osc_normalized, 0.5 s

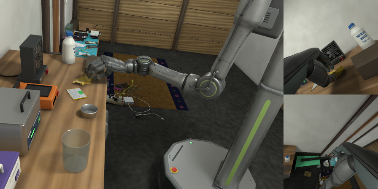R 673 -22 1724, 0 0 -100, 100 0 0, 114, tips 18 -13 147, 25 124 148, 5 125 149, -15 125 145, -33 123 122. L 629 449 833, 51 49 -70, -50 -49 -71, 18, tips 18 -38 148, 25 -74 149, 5 -73 149, -15 -73 145, -33 -75 130. Camera -11 1275 1365, 36 -79 -50, -85 -49 17

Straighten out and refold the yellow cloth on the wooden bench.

[0.002, 0.001, -0.001, 0.000, 0.000, 0.000, -1.00, 0.000, 0.000, 0.000, 0.000, 0.000, 0.000, 0.000, 0.000, 0.000, 0.000, 0.000, 0.000, 0.000, 0.000, 0.000, -0.073, -0.073, 0.156, -0.046, 0.050, 0.000, 0.67, 0.000, 0.000, 0.000, 0.000, 0.000, 0.000, 0.000, 0.000, 0.000, 0.000, 0.000, 0.000, 0.000, 0.000, 0.000]
